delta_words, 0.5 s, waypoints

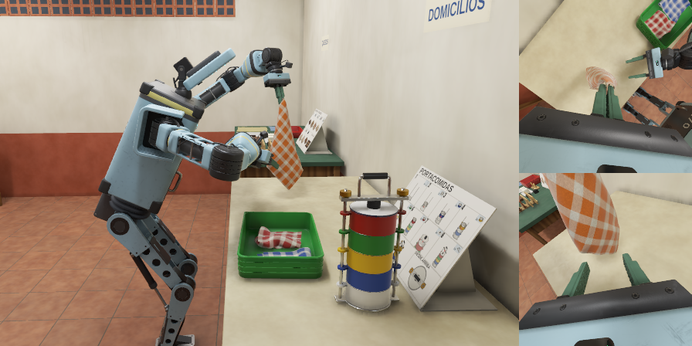R 42 401 1673, 49 53 69, 81 1 -59, 60. L 96 149 1812, 20 93 -32, -86 0 -51, 2. Base. Camera 580, 0 25 97, 100 0 0

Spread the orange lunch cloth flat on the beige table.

R left 1 L near 1 tipnear 1 tipright 1 close 2 B500500500
